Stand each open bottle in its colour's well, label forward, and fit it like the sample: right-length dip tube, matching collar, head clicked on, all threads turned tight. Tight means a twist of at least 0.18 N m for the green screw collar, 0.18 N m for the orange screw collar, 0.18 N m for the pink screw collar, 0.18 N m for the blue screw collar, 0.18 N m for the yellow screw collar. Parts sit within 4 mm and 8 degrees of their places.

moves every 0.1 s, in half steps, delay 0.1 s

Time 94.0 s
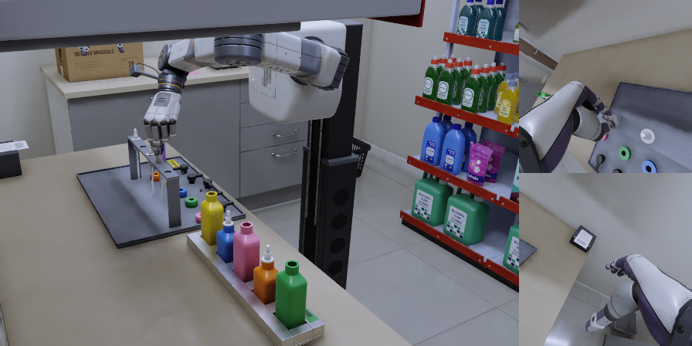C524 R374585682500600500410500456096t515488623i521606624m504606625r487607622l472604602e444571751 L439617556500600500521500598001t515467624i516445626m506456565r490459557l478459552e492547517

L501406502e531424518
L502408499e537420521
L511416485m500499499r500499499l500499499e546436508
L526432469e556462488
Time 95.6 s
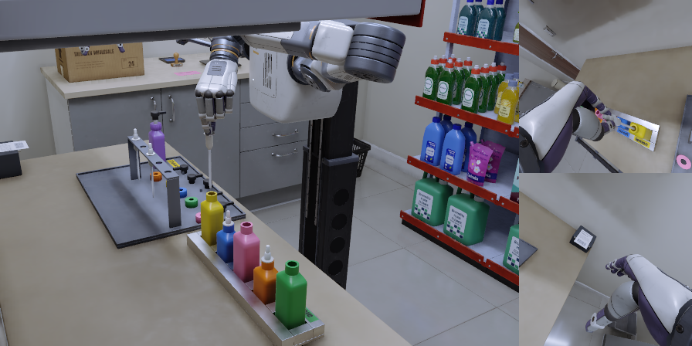C524 R374585682500600500410500456096t515488623i521606624m504606625r487607622l472604602e444571751 L476594512499600497521503598002t515466624i516445626m506455562r490457556l478458551e555553499

hold
hold
L500514500
L499530498
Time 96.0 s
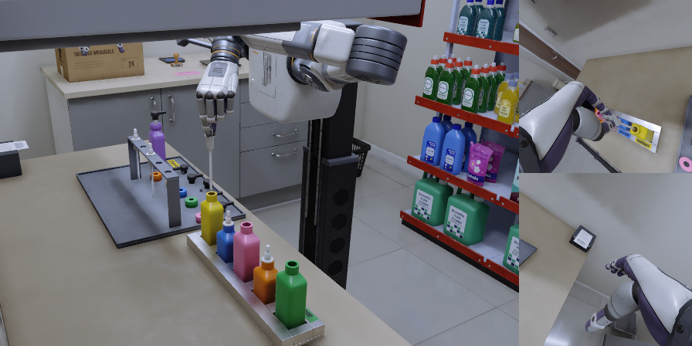C524 R374586682500600500410500456096t515488623i521606624m504606625r487607622l472604602e444571751 L476595512499600496521504598002t515466624i516445626m506455562r490457556l478458551e555553499

L499548498
L499560498e500514497
L500572500e499516496
L500576500e496518495
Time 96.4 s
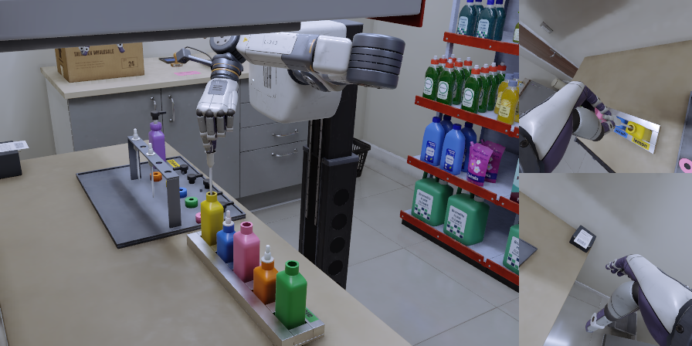C524 R374586682500600500410500456096t515488623i521606624m504606625r487607622l472604602e444571751 L476607511499600496521504598002t515466624i516445626m506455562r490457556l478458551e555556498

L501576502
L500568500
L500554500
L500544500e493522495
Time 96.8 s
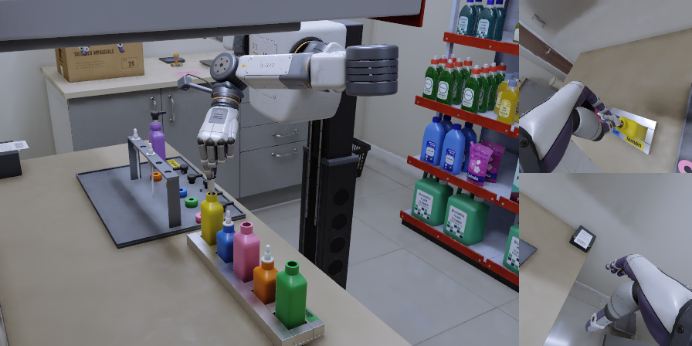C524 R374585682500600500410500456096t515488623i521606624m504606625r487607622l472604602e444572751 L476622512499600496521504598002t515466624i516445626m506455562r490457556l478458551e553560497

L501538502
L500534500
L500522500
hold
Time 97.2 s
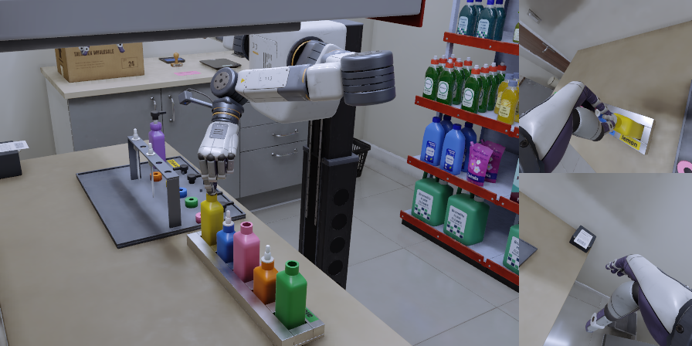C524 R374585682500600500410500456096t515488623i521606624m504606625r487607622l472604602e444571751 L476627512499600496521504598001t515466624i516445626m506455562r490457556l478458551e551563496

hold
hold
L500498500t502491497i502509497
Lt501497499i501503499
L500496500t500501500i500499500
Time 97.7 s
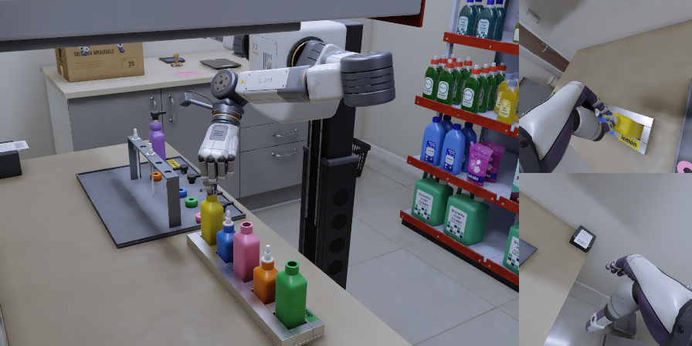C524 R374586682500600500410500456096t515488623i521606624m504606625r487607622l472604602e444571751 L476627512499600497521504598002t515467624i517444626m506455562r490457556l478458551e552563496

L500490500t499503500i499497500
L500470500t500505500i499495500
L494450505t500512500i499485499m500501505r500500503l501502503
L475454532503500500500t500508500i499488499m500501504r500501504l500501503
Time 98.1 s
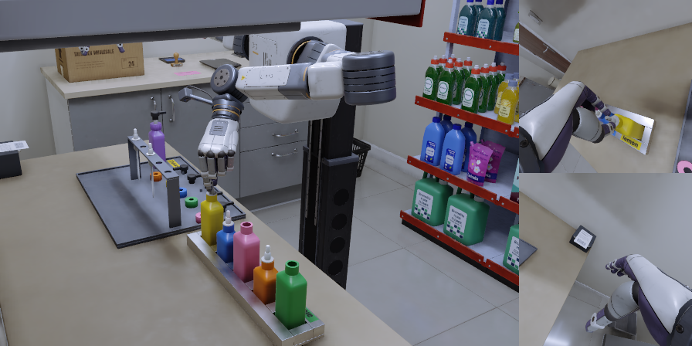C524 R374585682500600500410500456096t515488623i521606624m504606625r487607622l472604602e444571751 L476622512499600496521504598012t515473625i516438626m506455564r490458557l478459551e552562497

L453470562t500503500m500501507r500502507l501502506
L436488582i500499500m500500504r500501504l500501504e374438514
L430494590m500499504r500499503l500500503
L430498593502500499500t500499500i500501500m500500502r500500502l500500502
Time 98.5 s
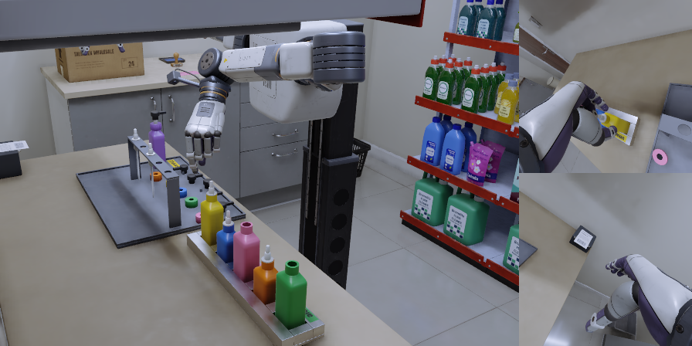C524 R374585682500600500410500456096t515488623i521606624m504606625r487607622l472604602e444571751 L464617527499600497521503598018t515476625i515430625m506456570r490459563l478460557e530551499

L433498593m500500502r500500502
L434498589m500500502e379476550
L433498587503500500500m500500502r500501501l501500501e388480557
L430498590m500500502r500501501e393486563
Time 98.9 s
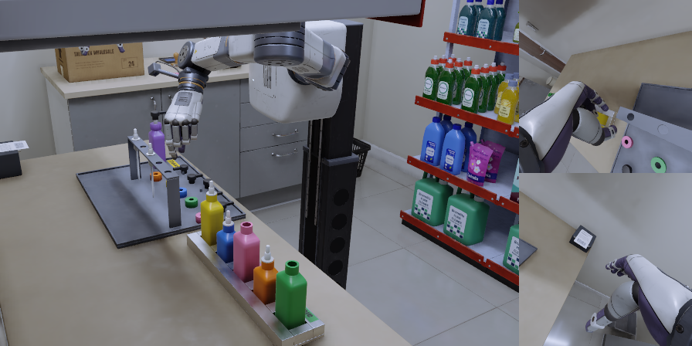C524 R374585682500600500410500456096t515488623i521606624m504606625r487607622l472604602e444571751 L448617548500600498520502598018t515476625i515430625m506456573r490459565l479460559e504546509

L433498590r500501501e402492567
L433498590e408496572
L436500585503500500500e421488579
L447506570e441480572
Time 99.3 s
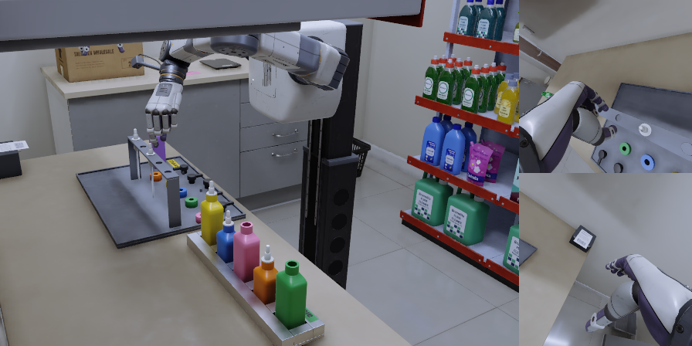C524 R374586682500600500410500456096t515488623i521606624m504606625r487607622l472604602e444571751 L436617564500600499520501598018t515476625i515430625m506456574r490460566l479460559e485544524

L463510548e459488554
L483510526
L495504507
hold
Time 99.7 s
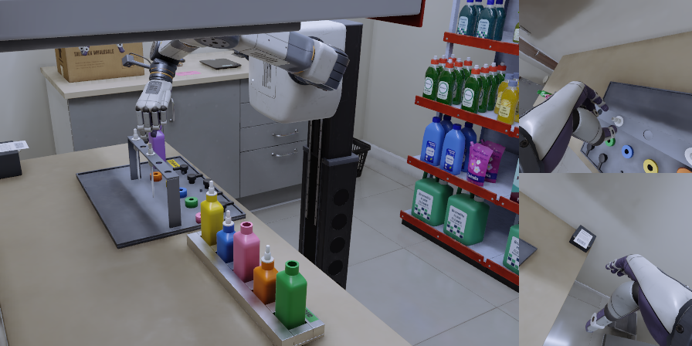C524 R374585682500600500410500456096t515488623i521606624m504606625r487607622l472604602e444571751 L431619571500600500520500598018t515476625i515430625m506456574r490460566l479460559e479542531

hold
L500518497t500495500i500505500
L500536497502500499500
L500548497t500495500i500505500
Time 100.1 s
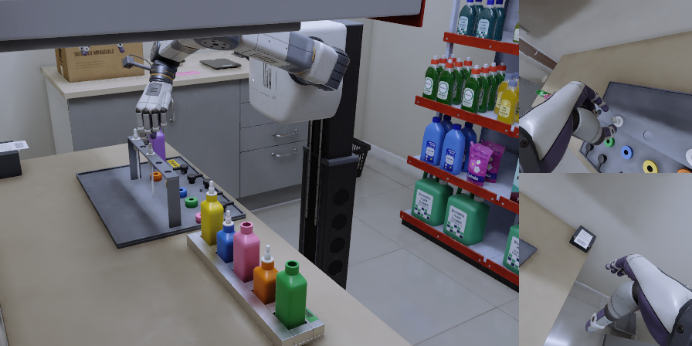C524 R374585682500600500410500456096t515488623i521606624m504606625r487607622l472604602e444571751 L431622570500600500520500598012t515472625i515434625m506456574r490460566l479460559e479545531

L499542498t500495500i500505500
L500526500t500496500i500505500
Lt500495500i501505500
Lt500495500i501505500
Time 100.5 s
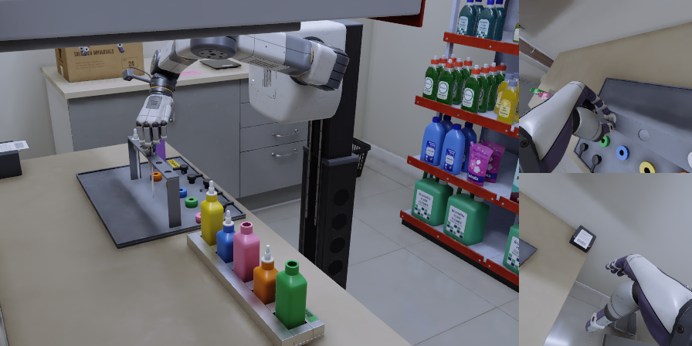C524 R374585682500600500410500456096t515488623i521606624m504606625r487607622l472604602e444571751 L431628570500600501520499598003t515466625i516440626m506456574r490460566l479460559e477548531

Lt500495500i501505500
Lt500499500i500503500
Lt500495498i500505498
Lt501490496i501509496m500500497r500500497l500500498
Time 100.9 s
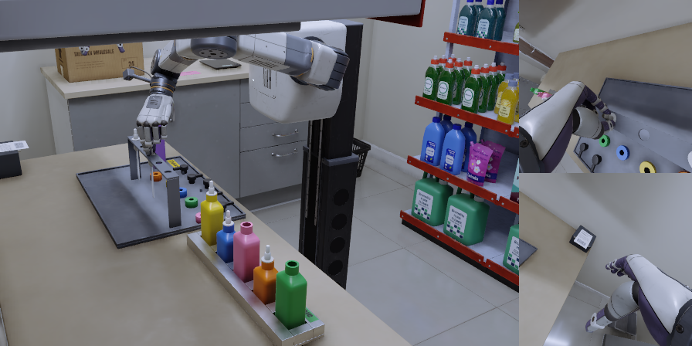C524 R374585682500600500410500456096t515488623i521606624m504606625r487607622l472604602e444571751 L431628570500600501520499598001t515466625i516442626m506456574r490460566l479460559e477548531

Lt501487496i502511496
Lm500500497r500500497l501500497
Lm500500497r500500497
Lm500500497r500500497l501500498
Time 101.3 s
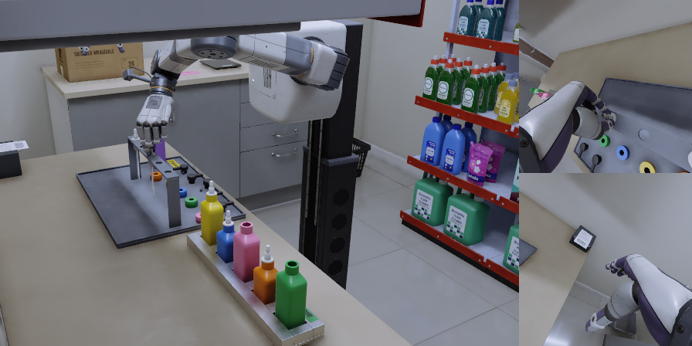C524 R374585682500600500410500456096t515488623i521606624m504606625r487607622l472604602e444571751 L431628570500600501520499598000t515464624i516442626m506456570r490460562l479460556e477548531

L500496500t501489496m500500497r500500497l500500498
L500470500
L500442500m500500497r500499497l500500498e515464502
L500420500
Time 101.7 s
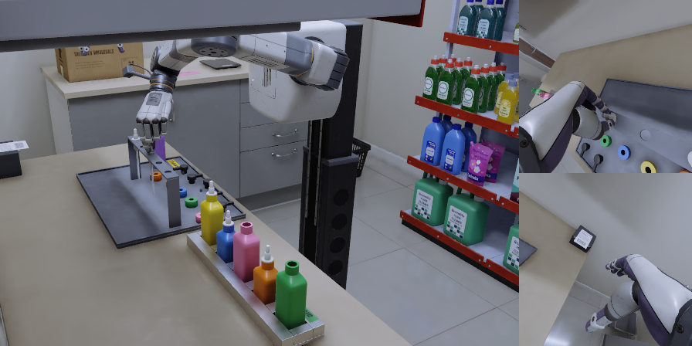C524 R374585682500600500410500456096t515488623i521606624m504606625r487607622l472604602e444571751 L431620570500600501520499598000t515464624i516442626m507456566r490460558l479460553e479544531

L501410502m500500497l500499498
L500406500e532438509
L502406499m500499498r499499499e536428517
L511410491e545430512
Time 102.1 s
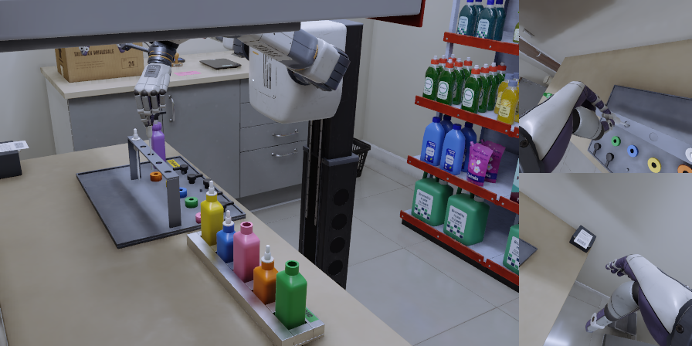C524 R374585682500600500410500456096t515488623i521606624m504606625r487607622l472604602e444571751 L432601570500600501520499598000t515464624i516442626m507455564r490459557l478459552e485532532

L525420481r500499499l500499499e558434500
L552446460e573454474
L575474440e583480446
L586494425t501490497r500498499e591500431
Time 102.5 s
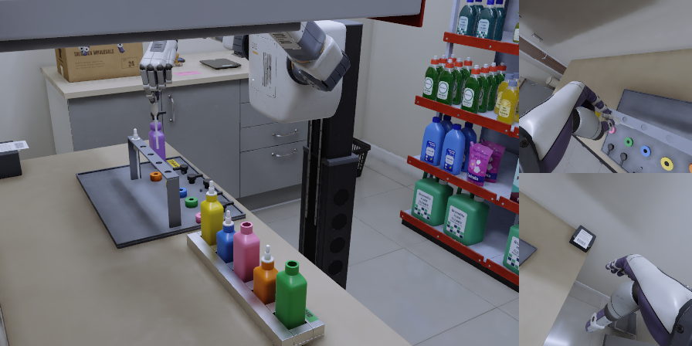C524 R374586682500600500410500456096t515488623i521606624m504606625r487607622l472604602e444571751 L441591563500600501520499598000t515464624i516442626m507455563r490458556l478458551e499523527

L586500420
L584502419
L581502419
L577500417
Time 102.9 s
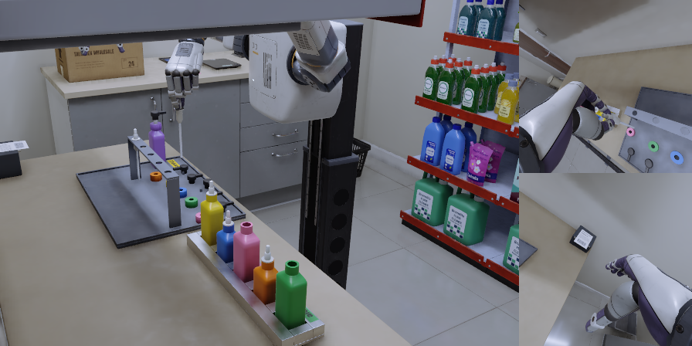C524 R374586682500600500410500456096t515488623i521606624m504606625r487607622l472604602e444571751 L460591544500600501521499598001t515464624i516442626m507455563r490457556l478458551e520527512

L573502413497500500500e616548447
L570502410e619556455
L567502407e618572461
L563500405500500500500e616586468
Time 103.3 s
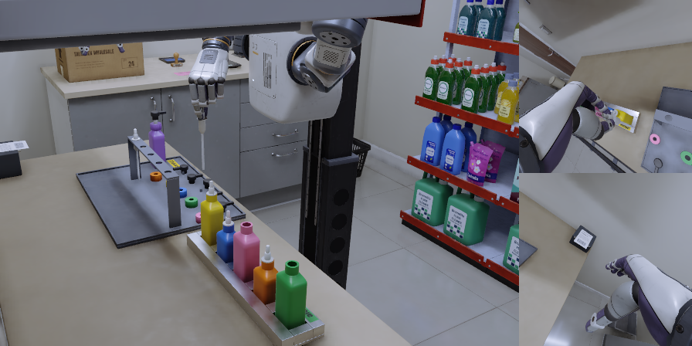C524 R374585682500600500410500456096t515488623i521606624m504606625r487607622l472604602e444571751 L475592526499600500521500598001t515464624i516442626m507455563r490457556l478458551e545539503

L561502402e608600478
L557502400
L554502397
L548500397
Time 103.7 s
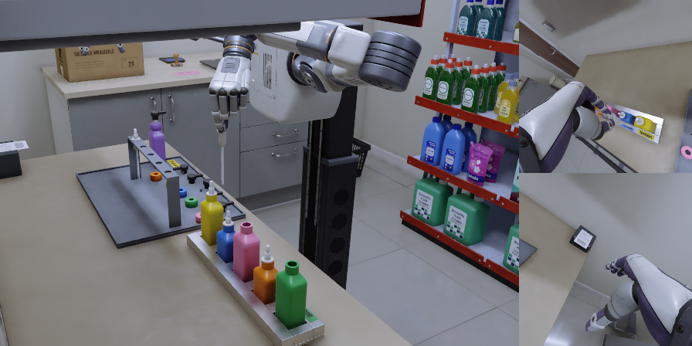C524 R374585682500600500410500456096t515488623i521606624m504606625r487607622l472604602e444572751 L485592507499600501521499598001t515464624i516442626m507455563r490457556l478458551e566560500

L543500397
L537502393
L534504396
L527508415
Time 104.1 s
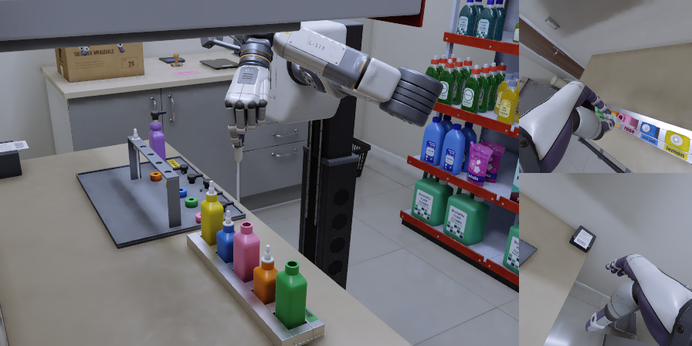C524 R374585682500600500410500456096t515488623i521606624m504606625r487607622l472604602e444572751 L494593484500600501521499598001t515464624i516442626m507455563r490457556l478458551e576575502

L518512439
L509510468
hold
hold
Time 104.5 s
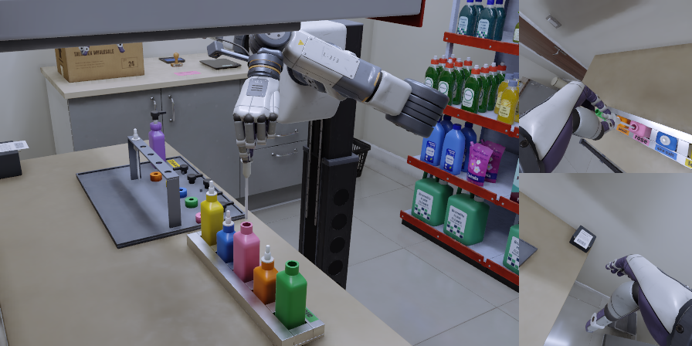C524 R374585682500600500410500456096t515488623i521606624m504606625r487607622l472604602e444572751 L496594478499600501521500598001t515464624i516442626m507455563r490457556l478458551e578579503

hold
hold
hold
L500512503496498501500
L500528503492498499500
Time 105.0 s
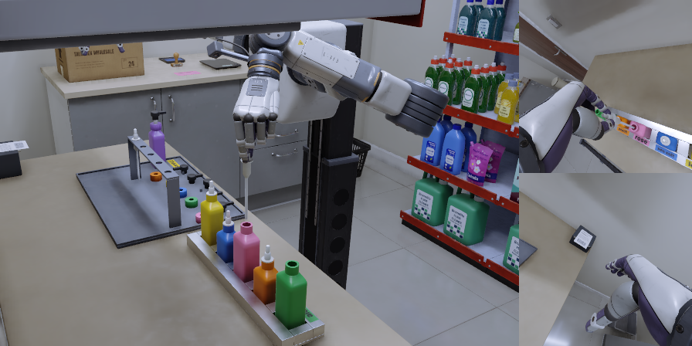C524 R374585682500600500410500456096t515488623i521606624m504606625r487607622l472604602e444572751 L496594478499600500521500598001t515464624i516442626m507455563r490457556l478458551e579579503

L500546503
L500558500
L500570500
L500578500
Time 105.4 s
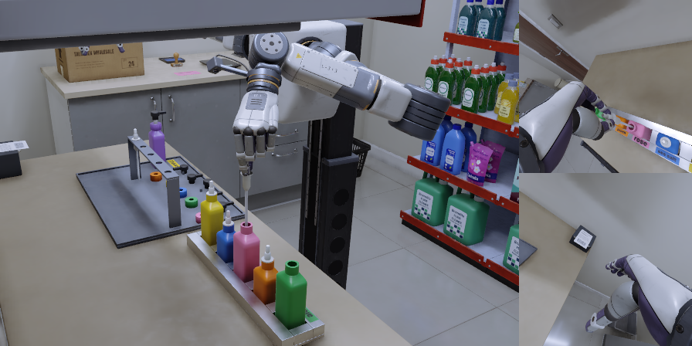C524 R374586682500600500410500456096t515488623i521606624m504606625r487607622l472604602e444572751 L496604478500600497520503598001t515464624i516442626m507455563r490457556l478458551e581582505

L500576500
L500570500
L500556500
L500548500
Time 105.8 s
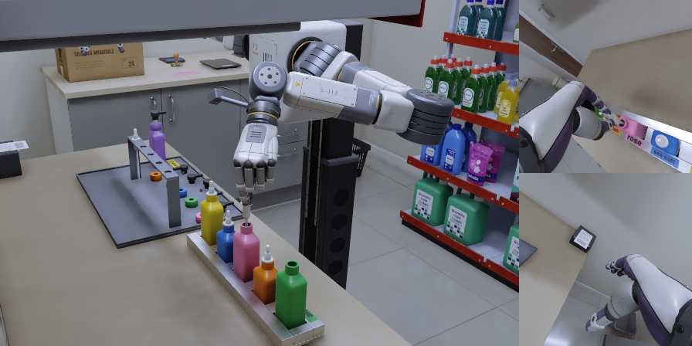C524 R374585682500600500410500456096t515488623i521606624m504606625r487607622l472604602e444572751 L496621478500600497520503598001t515464624i516442626m507455563r490457556l478458551e584584507

L500540500e504490502
L500536500
L500522500
L500506500
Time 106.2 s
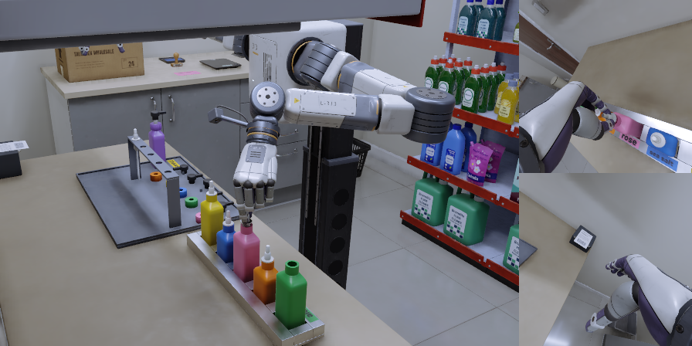C524 R374586682500600500410500456096t515488623i521606624m504606625r487607622l472604602e443572751 L496627478500600497520503598001t515464624i516442626m507455563r490457556l478458551e585583507

hold
hold
L500500500t501492498i501509497
L500498500t500497499i500503499
L500496500t500501500i500499500
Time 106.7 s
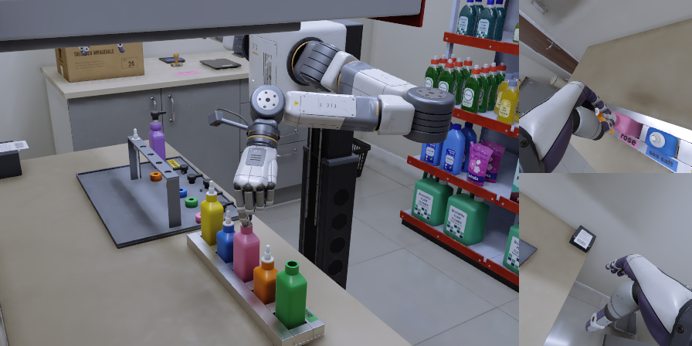C524 R374585682500600500410500456096t515488623i521606624m504606625r487607622l472604602e443572751 L496627478500600497520503598001t515464624i516442626m507455563r490457556l478458551e585583507

L500490500t500503500i500497500
L500470500t500505500i500495500
L495448504500502500500t500511500i499489500m500502503r500502504l500502504
L479444531500506500500t500509500i499491500m500501504l500501503
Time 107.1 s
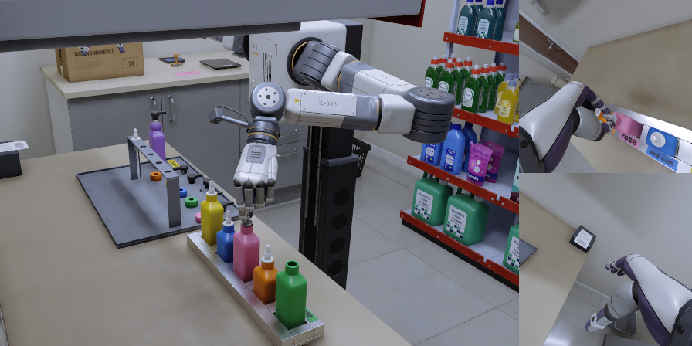C524 R374585682500600500410500456096t515488623i521606624m504606625r487607622l472604602e443572751 L496623478500600497520503598007t515469624i516438626m507455563r490457556l478458551e585583507

L460454561500508500500t500505500i499495500m500501507r500502507l501502506
L445474583500510500500m500500506r500501504
L437490592502510499500m500500502r500500504l501501504
L435500596502510499500m500500502r500500502e420440469
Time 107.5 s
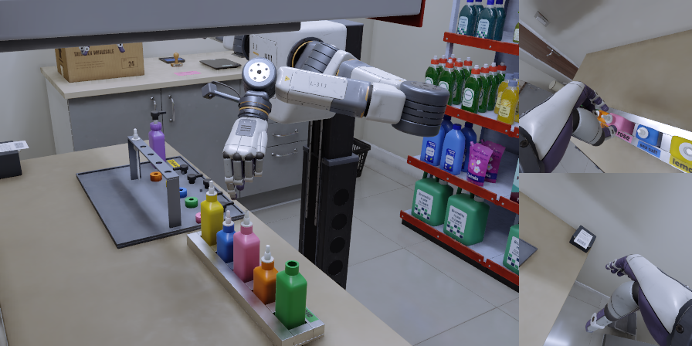C524 R374585682500600500410500456096t515488623i521606624m504606625r487607622l472604602e443572751 L488615491499600496526504597017t515476624i515430626m507456571r490459563l479461557e575575502

L435502596502508499500m500500502r500500502e407432469
L437500595503508500500r500500502l500500501e397430479
L435502596503510500500m499500502e388434486
L435500596501510502500m499500502e378440497
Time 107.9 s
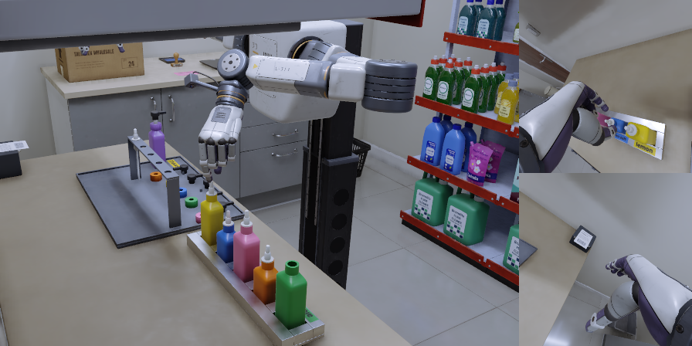C524 R374586682500600500410500456096t515488623i521606624m504606625r487607622l472604602e444571751 L475616510500600497532503595017t515476624i515430626m507456572r490459566l479461559e554561497

L435502596500510500500e374444504
L435502596502510499500m500500501e370450515
L437500595503510500500e375458527
L435500596503508500500e374464535
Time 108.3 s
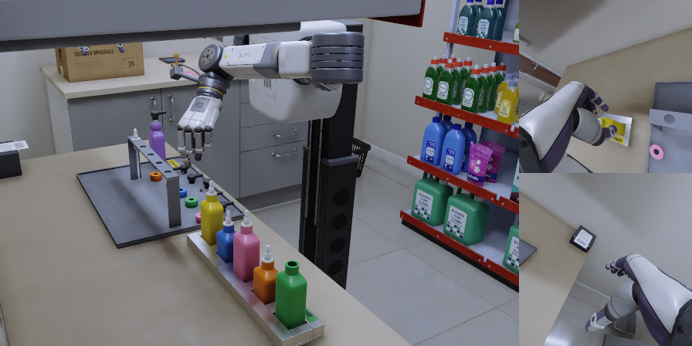C524 R374586682500600500410500456096t515488623i521606624m504606625r487607622l472604602e444571751 L459616533499600498539502592017t515476624i515430626m506457574r490459566l479461560e527551499

L436502598503508500500e378470545
L437500595502510499500
L437500595500510500500
L435500596501510502500
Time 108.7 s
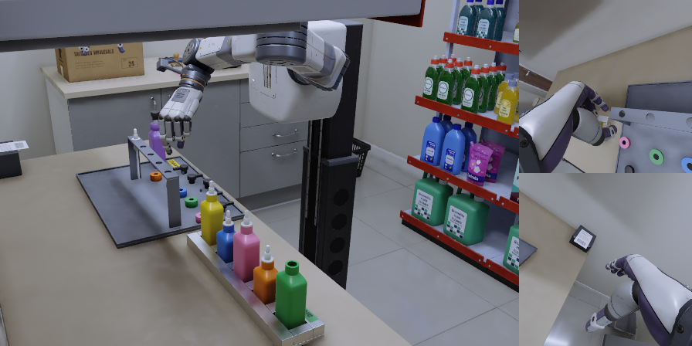C524 R374586682500600500410500456096t515488623i521606624m504606625r487607622l472604602e444571751 L446616552500600498545502589017t515476624i515430626m506457574r490459566l479461560e503546510

L435502596501510502500e403492568
L437502595503510500500e413494573
L436500598503510500500e420498575
L438502596500510500500e425504578
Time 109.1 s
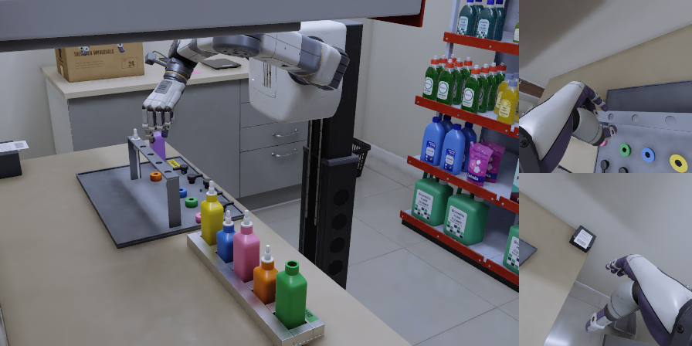C524 R374586682500600500410500456096t515488623i521606624m504606625r487607622l472604602e444571751 L433616573500600499551501586017t515476624i515430626m506457574r490459566l479461560e484545525

L438500593500508500500e432506580
L437502592501508502500e439510582
L438502591501508502500e446512578
L451508575501508502500e460512564
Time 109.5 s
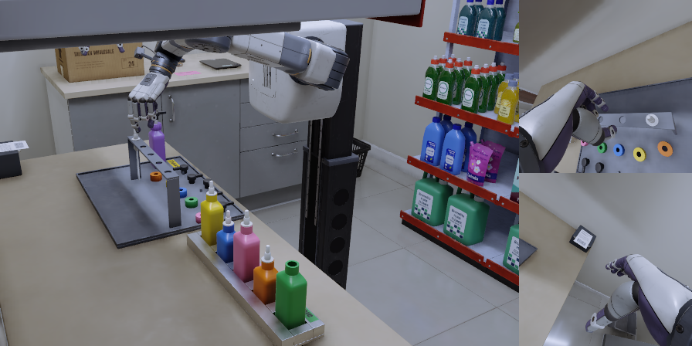C524 R374585682500600500410500456096t515488623i521606624m504606625r487607622l472604602e444571751 L420617592500600499556501583017t515476624i515430626m506457574r490459566l479461560e470547542

L465514551501506502500
L483512526501504502500
hold
hold
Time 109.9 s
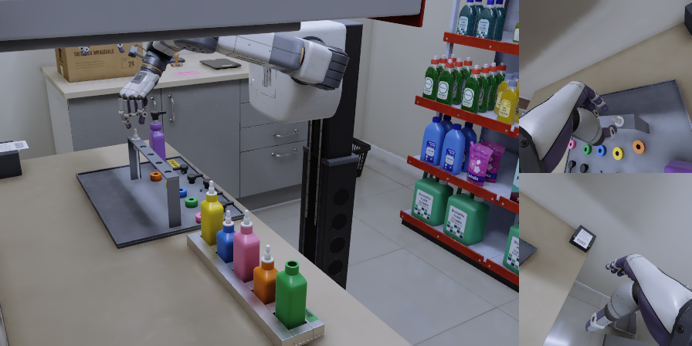C524 R374586682500600500410500456096t515488623i521606624m504606625r487607622l472604602e444571751 L415619599499600500558500581017t515476624i515430626m506457574r490459566l479461560e467549548

hold
L500518497502502499500t500495500i500506500
L500538497500502497500
L500546497t500495500i500507500
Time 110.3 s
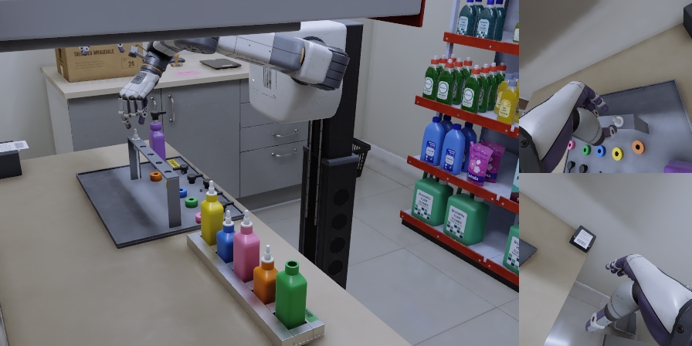C524 R374585682500600500410500456096t515488623i521606624m504606625r487607622l472604602e444571751 L416622599500600500559500581012t515472624i515435626m506457574r490459566l479461560e466551548

L500540500t500495500i501507500
L500524500t500496500i501507500
Lt500496500i501507500
L500500500t500495500i501507500
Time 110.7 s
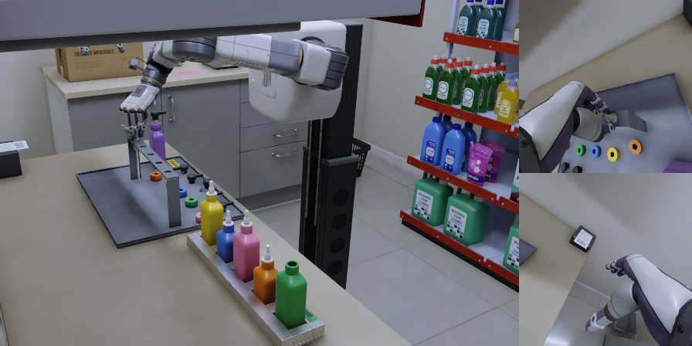C524 R374585682500600500410500456096t515488623i521606624m504606625r487607622l472604602e444571751 L415628599501600500559500581004t515468624i516442626m506457574r490459566l479461560e465554548

Lt499500500i501507499
Lt500496499i501506498
Lt500491497i501509496m500500497r500500498l500499498
Lt501487496i502512495r500500497l501500497
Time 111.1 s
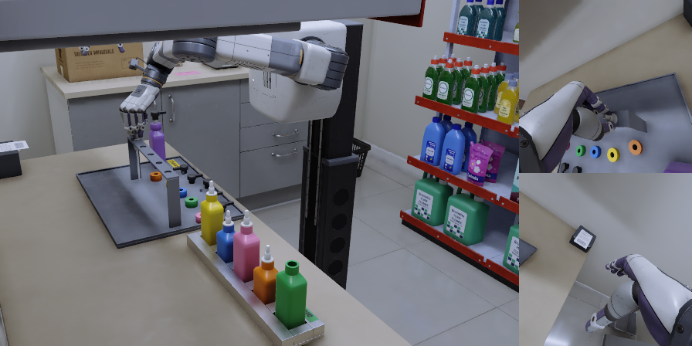C524 R374586682500600500410500456096t515488623i521606624m504606625r487607622l472604602e444571751 L415628598500600500559500581001t515467625i516445626m506457574r490459566l479461559e465554548

Lm500500497l501500497
Lt501487496i502513495m500500497r499500497l501500497
Lm500500497r499500497
Lm500500497r500500497l500500498
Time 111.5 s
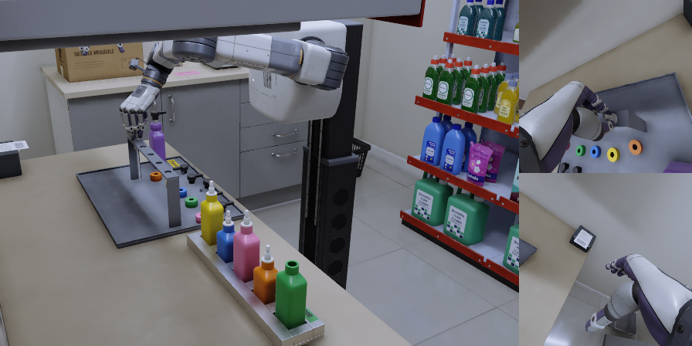C524 R374585682500600500410500456096t515488623i521606624m504606625r487607622l472604602e444571751 L416628598500600500559500581000t515466624i516445626m506456570r490459562l479461556e465554548

L501496502t501493498i501507498m500500497r500499497l500500498
L501470502t501495498i501506498m500500497l500499498
L500440500m500499498l500499499e513462497
L500418500t501494499e517450498
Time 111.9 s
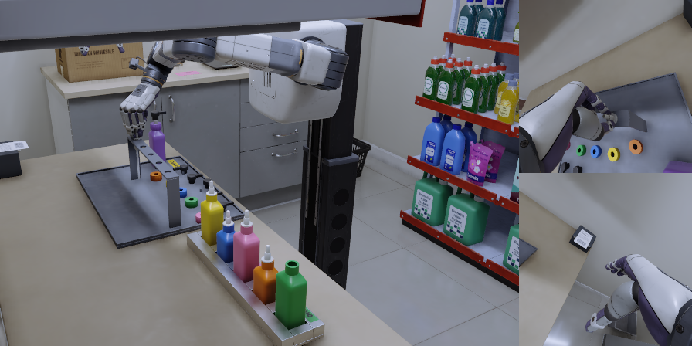C524 R374586682500600500410500456096t515488623i521606624m504606625r487607622l472604602e444571751 L415622599500600500559500581001t515467624i516445626m506456566r490459559l479460553e466550548

L501410502e518452500
L500406500e520454499
L500408497m500501501r500500501l500500501e521456497
L505412485e526458488
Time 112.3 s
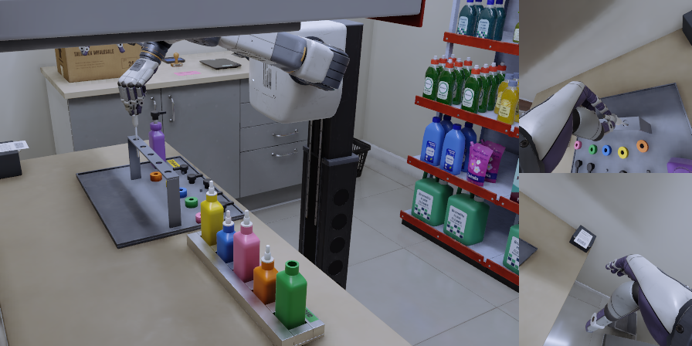C524 R374585682500600500410500456096t515488623i521606624m504606625r487607622l472604602e444571751 L416605599500600500559500581002t515467625i516445626m506455566r490458559l479460553e470541547

L512420468e535462473
L527446437
L538472409
L543494394
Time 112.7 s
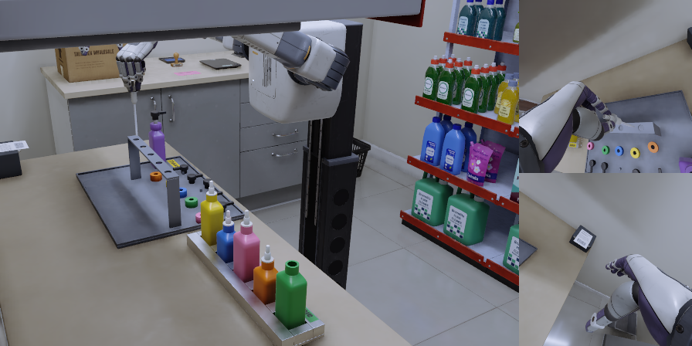C524 R374586682500600500410500456096t515488623i521606624m504606625r487607622l472604602e444572751 L419591590500600500559500581001t515467625i516445626m506456567r490459560l478460554e479536537

L545500390e573504410
L547502393t502492498i501507498e578506416
L547500396t502491497i501508497m500499499r500499499l500499499e584512419
L548500397t502490497i502510497m500499498r500499498l500499498e588520424
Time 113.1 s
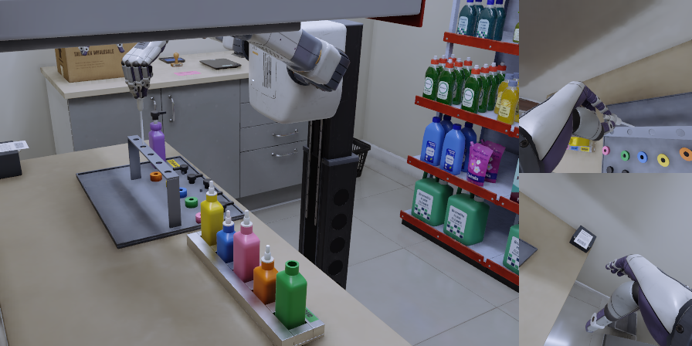C524 R374585682500600500410500456096t515488623i521606624m504606625r487607622l472604602e444571751 L429591568500600500559500581001t515466625i516444626m506456567r490458560l478460554e495537519

L550500396t501489496i502511496m500499498r500499497e593522430
L553502396t501488496i502512496m500500498e598526436
L553502396t501490497i501511496m500500498l500500499e603528442
L555500399498500501500i501510497
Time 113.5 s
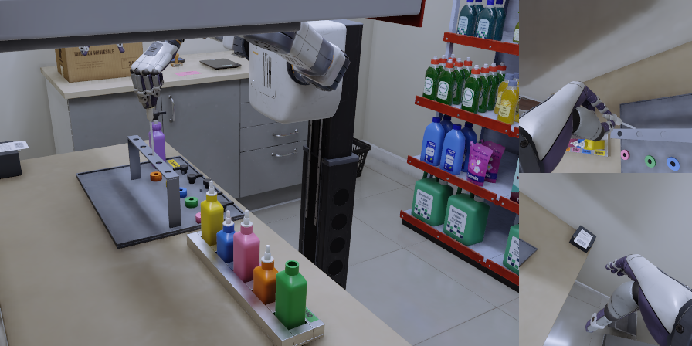C524 R374585682500600500410500456096t515488623i521606624m504606625r487607622l472604602e444571751 L440591544500600501559499581001t515466624i516445626m506455564r490457557l478459552e515543506

L557500400i502511496
L559502404t502489497i502512496
L559502404t502488496i502513495r500499499
L561500402e606544485
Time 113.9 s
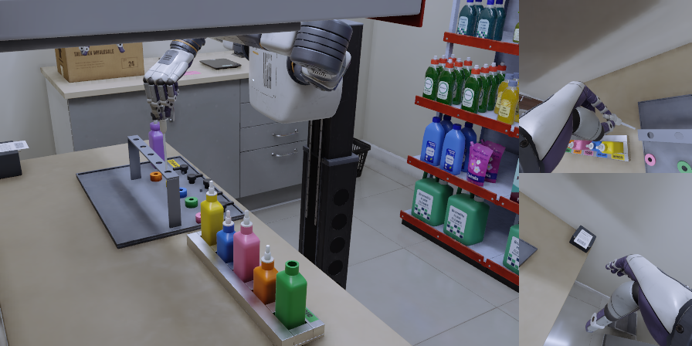C524 R374585682500600500410500456096t515488623i521606624m504606625r487607622l472604602e444571751 L452592523500600500559500581001t515466624i516445626m506455563r490457556l478459551e537552498

L564500402t502489497i502510496e605542493
L563500405t502488497i502511496
L563500405i502512496l501499500
L563500405
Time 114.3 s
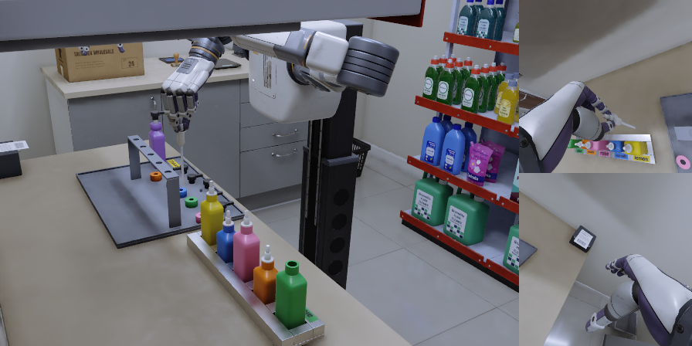C524 R374585682500600500410500456096t515488623i521606624m504606625r487607622l472604602e444571751 L464592506500600500559500581001t515466624i516445626m506455563r490457556l478459551e558562497

L565500407
L569502408
L570500410
L572500409
